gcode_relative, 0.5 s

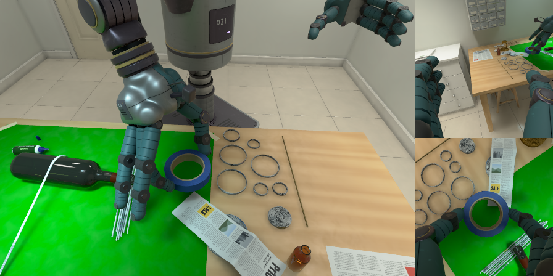R 638 -573 838, 43 9 -90, 19 -98 -1, 103, tips 0 -62 232, 37 164 206, 0 70 235, -37 164 207. L 682 65 1007, 57 -81 -16, -82 -55 -15, 202, tips 0 120 232, 37 -117 234, 0 -117 234, -37 -117 234. Camera 934 -771 1262, -54 48 -70, 66 75 0

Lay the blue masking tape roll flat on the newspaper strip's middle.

T1 G91 G1 X102.7 Y-15.1 Z0.0 A0.0 B-0.2 C-13.5 S88.6
T2 G91 G1 X0.3 Y-0.8 Z-0.1
